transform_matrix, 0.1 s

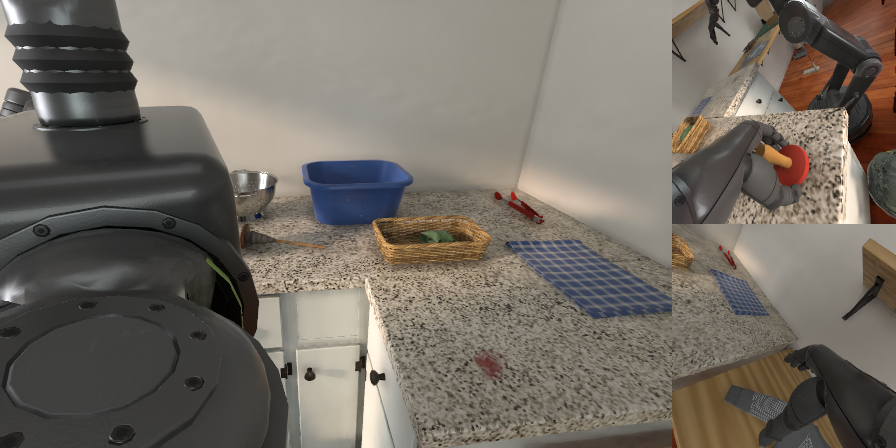R 516 -277 193, 17 5 -98, 94 28 18, 96, tips 15 -12 123, 21 106 124, 4 106 125, -13 107 122, -28 104 102. L 5 586 41, 0 0 -100, -42 91 0, 56, tips 15 -12 124, 21 -84 125, 4 -82 125, -13 -77 122, -27 -80 109. Base. Camera 51 -302 471, 35 84 -41, 92 -38 1
right matrix: -0.288 0.943 0.168 0.516 0.958 0.283 0.049 -0.277 -0.002 0.175 -0.985 0.193; gripper: 0.096; thumb: 0.015 -0.012 0.123; index: 0.021 0.106 0.124; middle: 0.004 0.106 0.125; ring: -0.013 0.107 0.122; little: -0.028 0.104 0.102
left matrix: -0.908 -0.420 0.001 0.005 -0.420 0.908 0.000 0.586 -0.001 0.000 -1.000 0.041; gripper: 0.056; thumb: 0.015 -0.012 0.124; index: 0.021 -0.084 0.125; middle: 0.004 -0.082 0.125; ring: -0.013 -0.077 0.122; little: -0.027 -0.080 0.109
base: 0.000 0.000 0.000

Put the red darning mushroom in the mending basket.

right matrix: -0.287 0.943 0.168 0.516 0.958 0.283 0.049 -0.277 -0.001 0.175 -0.985 0.193
left matrix: -0.908 -0.419 0.000 0.005 -0.419 0.908 -0.001 0.586 0.000 -0.001 -1.000 0.080; gripper: 0.041; thumb: 0.016 -0.024 0.123; index: 0.020 -0.075 0.125; middle: 0.004 -0.080 0.125; ring: -0.013 -0.078 0.122
